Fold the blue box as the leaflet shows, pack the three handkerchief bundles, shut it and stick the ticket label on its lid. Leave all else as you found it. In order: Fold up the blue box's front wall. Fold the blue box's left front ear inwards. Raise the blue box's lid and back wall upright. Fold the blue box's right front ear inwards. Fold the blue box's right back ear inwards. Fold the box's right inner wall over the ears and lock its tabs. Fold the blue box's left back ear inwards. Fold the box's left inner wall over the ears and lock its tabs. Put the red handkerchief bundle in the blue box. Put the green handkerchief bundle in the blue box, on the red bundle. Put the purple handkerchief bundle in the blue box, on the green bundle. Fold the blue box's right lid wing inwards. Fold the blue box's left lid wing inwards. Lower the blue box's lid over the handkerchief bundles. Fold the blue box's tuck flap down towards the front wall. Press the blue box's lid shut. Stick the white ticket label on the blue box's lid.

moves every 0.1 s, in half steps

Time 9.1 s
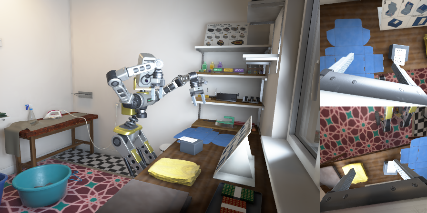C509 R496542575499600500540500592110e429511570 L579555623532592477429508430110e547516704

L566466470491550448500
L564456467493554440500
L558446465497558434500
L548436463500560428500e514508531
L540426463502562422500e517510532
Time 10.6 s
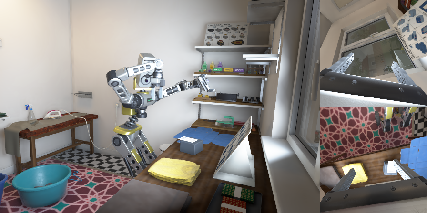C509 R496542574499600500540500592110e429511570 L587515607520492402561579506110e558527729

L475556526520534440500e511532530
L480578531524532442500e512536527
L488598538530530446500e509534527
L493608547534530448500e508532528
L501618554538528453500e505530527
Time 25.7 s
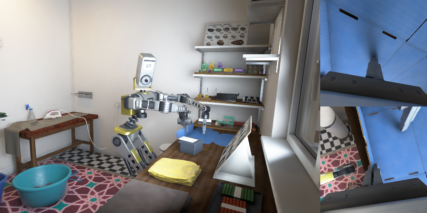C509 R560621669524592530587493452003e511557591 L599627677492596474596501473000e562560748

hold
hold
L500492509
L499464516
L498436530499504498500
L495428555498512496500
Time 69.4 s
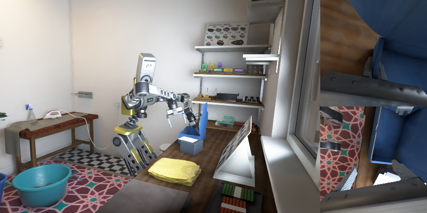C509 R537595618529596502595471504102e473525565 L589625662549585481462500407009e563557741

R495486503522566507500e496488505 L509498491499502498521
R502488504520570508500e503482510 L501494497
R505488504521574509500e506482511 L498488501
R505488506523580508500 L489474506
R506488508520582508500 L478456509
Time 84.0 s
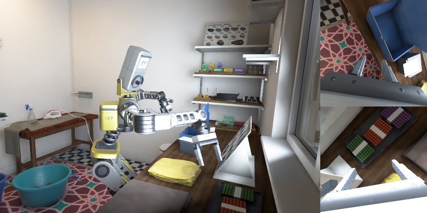C509 R560600463521589459411500455102e486551450 L526593644542590493541474413044e456550703

R512514385497562499500
R522518396499560498500
R532528406500562496500
R538538412499564494500
R538540426497558495500e581488548
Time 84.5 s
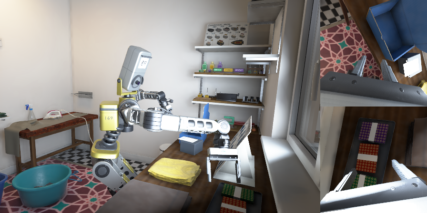C509 R566607434496588453401502513102e497549455 L526593644542590493541474413044e456550703

R535536438498550496500e583502556
R527522461500534496500
R513510486500514496500
hold
R501500502500500500500
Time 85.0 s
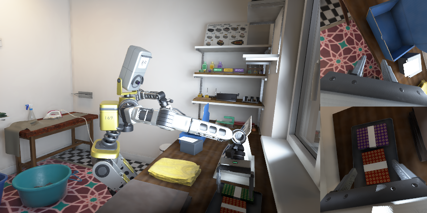C509 R571612425486588455408505539102e509550463 L526593644542590493541474413044e456549703

hold
hold
R500518500
R498544501500504500500
R497556499
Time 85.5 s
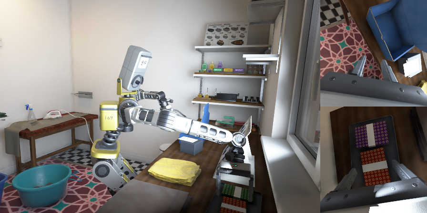C509 R571617425485588455409505540102e510552464 L526593644542590493541474413044e456549703

R500552500
R501536502
R500518500
hold
hold
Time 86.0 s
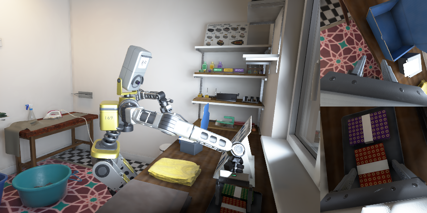C509 R571625425485588455409505541102e512555465 L526593644542590493541474413044e456549703

R500500500500500500471
hold
hold
hold
R500496500
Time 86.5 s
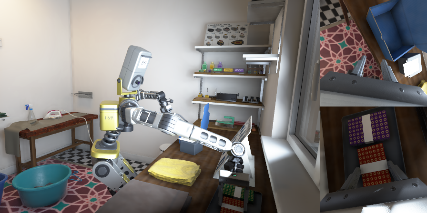C509 R571625425485588455409505541077e512555465 L526593644542590493541474413044e456549703

R500480500
R496458502
R488436504
R483430507
R487456505
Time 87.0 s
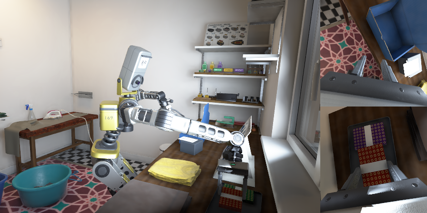C509 R568613426485588455409505541075e507550461 L526593644542590493541474413044e456549703

R496486502500500500497
R500500500
hold
hold
hold
R487486527499476503500
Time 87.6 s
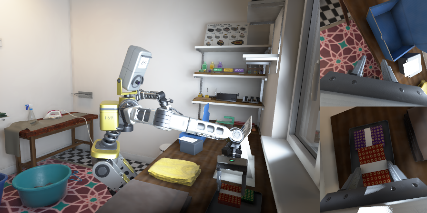C509 R568611427485588455409505541075e506549461 L526593644542590493541474413044e456549703

R476470553500452504500
R470462572501438506500
R470462588501428506500
R472466601500426504500
R479474610500430504500
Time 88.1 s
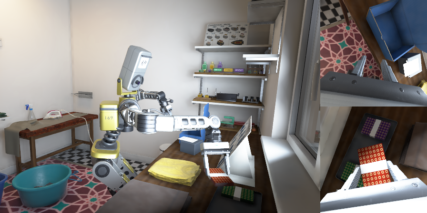C509 R560602448509588454402501482075e487551450 L526593644542590493541474413044e456549703

R489480621500434504500
R496484631499434503500
R498486639500434500500
R502488646502434499500
R501492648503434501500e543472522
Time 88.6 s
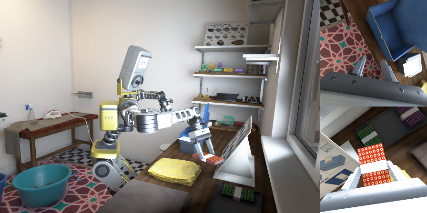C509 R559597484535588467431500428075e489550451 L526593644542590493541474413044e456549703

R499494649501434502500e550466526
R494494648500432500500e553468531
R484500646501428502500e550470535
R475502646501424502500
R465502647503418501500
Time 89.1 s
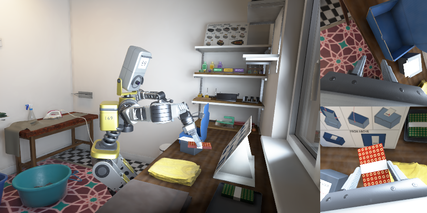C509 R556596524547588495491499400075e503541460 L526593644542590493541474413044e456550703

R458502648503414501500
R457502647500414500500e555478553
R463502644500416500500e557474565
R474504640501422502500e559484573
R492504635501432502500e560494579
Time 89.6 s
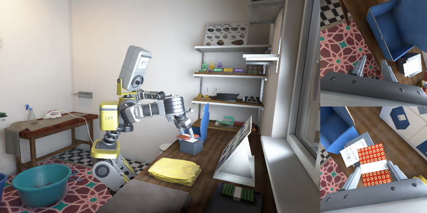C509 R546597559538588526558499419075e518536476 L526593644542590493541474413044e456550703

R513504631503442501500e556500590
R529506629503452501500e552506599
R541508630502458499500
R546510630502468499500
R547512624503480501500
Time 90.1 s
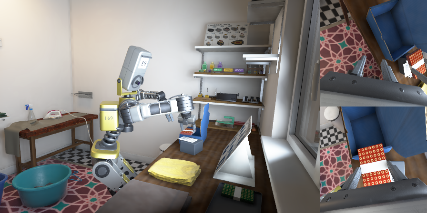C509 R554599598520589542590500457075e532539505 L526593644542590493541474413044e456550703

R545514616
R543516608502498499500
R540520598
R538528589
R530542575
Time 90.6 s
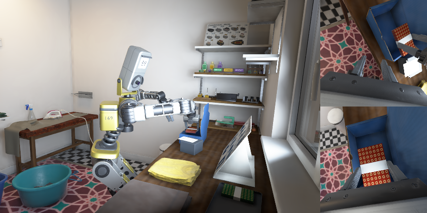C509 R566604626518589543592500461075e533547535 L526593644542590493541474413044e456550703

R522558554
R514568535
R508572519
R504564507
R502546504
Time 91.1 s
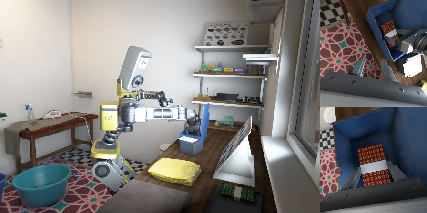C509 R569620634518589543592500461075e531559546 L526593644542590493541474413044e456550703

R499526503
R500510500
hold
hold
R500502500500500500523
hold
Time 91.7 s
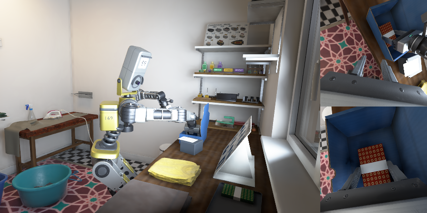C509 R569625635518588543592500461077e530561547 L526593644542590493541474413044e456550703

hold
hold
R500492500
R499478498
R497450490
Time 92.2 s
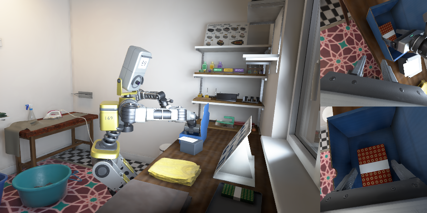C509 R569623635518588543592500461098e531560546 L526593644542590493541474413044e456550703

R492418481
R483408459e515430447
R468422431
R459444404500500500504
R455464388498502501500
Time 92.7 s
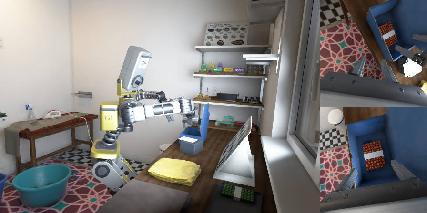C509 R562603620519588543592499461102e534544527 L526593644542590493541474413044e456550703

R451476377497506504500
R448482367497508504500
R450488361495512503500
R450492361495514503500
R458496364496518505500e444492380
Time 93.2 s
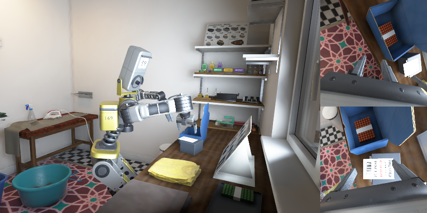C509 R549597583522589540588500452102e527537491 L526593644542590493541474413044e456550703

R474498365497522504500e433500386
R495498365496528502500
R514500359496534502500
R529502354498540501500
R539502351500544500500
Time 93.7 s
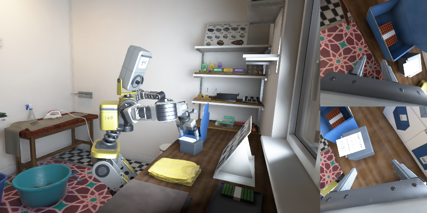C509 R549596545531590531570500429102e505542461 L526593644542590493541474413044e456549703

R545500350500546500500
R547500349498546501500
R542502347498546501500
R533504343498544501500
R525508338498544501500
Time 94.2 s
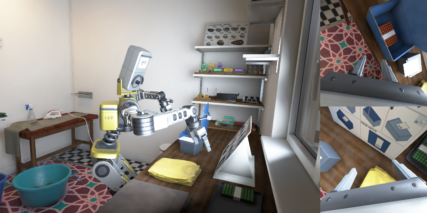C509 R559596504541590516535501406102e482553449 L526593644542590493541474413044e456549703

R523514334498546501500
R527520341498548501500
R535524360497548499500
R550528385497548499500
R572536413500552500500
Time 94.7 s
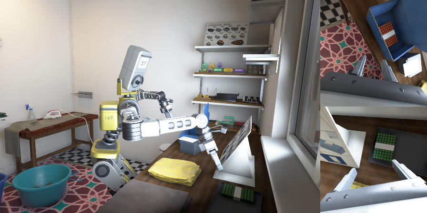C509 R569602465544590496491500400102e476556447 L526593644542590493541474413044e456549703

R581546435500552500500e577474523 Le499500498
R579552447497548499500e584472531
R556536461497534499500
R526518482497516499500
hold
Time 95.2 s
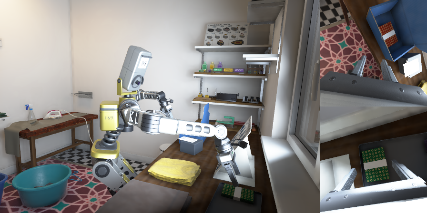C509 R585612452539590481457500410102e493551453 L526593644542590493541474413044e456550703

hold
hold
R502528495
R503554489500502500500
R503558492
